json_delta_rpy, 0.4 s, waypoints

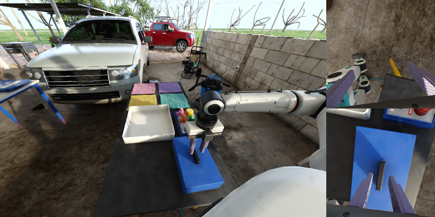R 318 -308 123, -1 0 -100, -36 -93 1, 39. L 320 320 338, 0 0 -100, 100 0 0, 128. Base. Head -29 37. Camera 146 -42 571, 70 -38 -61, -48 -88 0

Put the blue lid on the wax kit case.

{"right": {"position": {"x": 0.8, "y": -0.5, "z": -19.0}, "rotation": {"roll": -0.1, "pitch": 0.0, "yaw": 0.0}, "grip": 0.28}, "left": {"position": {"x": -0.1, "y": 0.0, "z": 0.0}, "rotation": {"roll": 0.0, "pitch": 0.0, "yaw": -0.1}}, "base": {"forward": -0.1, "left": 0.0, "turn_left": 0.0}, "head": {"pan": 0.1, "tilt": 0.1}}
